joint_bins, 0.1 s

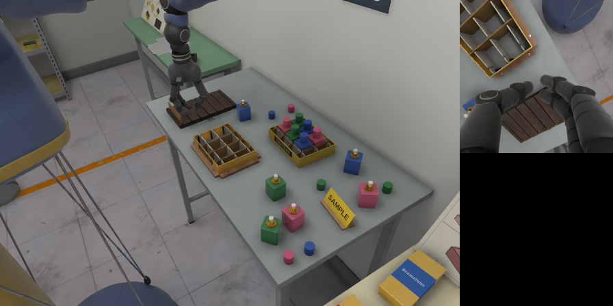R joints 86 11 -113 104 -68 -9 55, 613 87 114, 0 0 -100, -60 80 0, 11, tips 0 -17 176, 15 16 178, -15 16 178. Torso joints 889. Base. Camera 39 -762 748, 50 58 -65, 71 -70 -8

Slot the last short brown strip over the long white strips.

128 124 127 123 130 133 112 18 128 128 128 128 128 128 128 128 128 129 128 128 128
